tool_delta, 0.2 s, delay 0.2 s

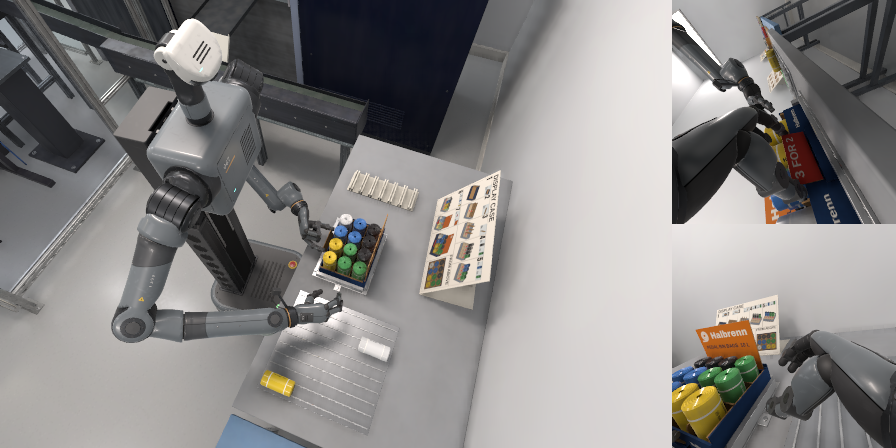R -3 1168 370, 44 57 69, 90 -26 -36, 51, tips 17 13 124, 27 80 125, 6 80 124, -13 40 67. L -14 1210 600, 91 23 -34, 32 12 94, 51, tips 18 0 124, 28 -90 125, 6 -44 66, -13 -42 58. Base. Camera 1275, 2 88 48, 100 -2 0

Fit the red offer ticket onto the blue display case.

R500500500500500500499t500500500i500500500m500500500r500500499 L506501503500501499485t501494501i499506500m500500500r500500500 B500500500
